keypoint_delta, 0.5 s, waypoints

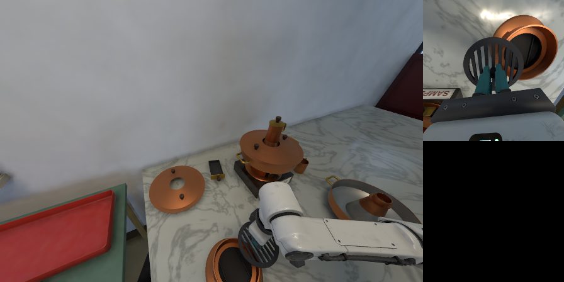R 153 528 176, 0 100 0, -82 0 -58, 13. Base. Camera 666, 0 60 80, 100 0 0

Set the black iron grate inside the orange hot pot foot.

R434515458490500492512500507 B500500500
